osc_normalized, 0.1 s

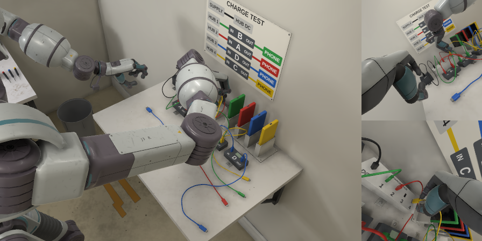R 841 46 892, -1 -37 -93, 100 -1 0, 9, tips 21 37 154, 23 79 155, 8 55 93. L 613 326 931, 55 -15 -82, -79 22 -57, 13, tips 25 -34 133, 26 -82 135, 8 -54 92. Base. Camera 73 -696 1882, 41 55 -73, 80 -60 0

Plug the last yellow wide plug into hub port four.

[0.000, 0.000, 0.000, 0.000, 0.000, 0.000, 1.00, 0.012, 0.031, -0.006, 0.006, -0.031, -0.012, 0.000, 0.000, 0.000, 0.000, 0.000, 0.000, 0.000, 0.000, 0.000, 0.78, 0.000, 0.000, 0.000, 0.000, 0.000, 0.000, 0.000, 0.000, 0.000, 0.000, 0.000, 0.000]
